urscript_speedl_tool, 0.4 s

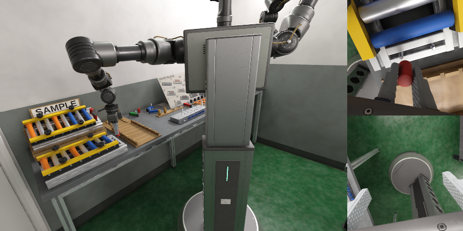R 534 102 1096, 0 100 0, 72 0 -69, 110. L -345 421 858, 0 100 0, -23 0 97, 21. Base. Camera 525, -3 38 93, 100 7 0

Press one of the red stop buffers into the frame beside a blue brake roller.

speedl(in_tool([0.000, 0.000, 0.000, 0.00, 0.00, 0.00]), a=5) # right
rq_move(0) # right
speedl(in_tool([0.010, -0.016, 0.041, 0.00, 0.00, 0.00]), a=5) # left
rq_move(255) # left
set_base([0.000, 0.000, 0.000])
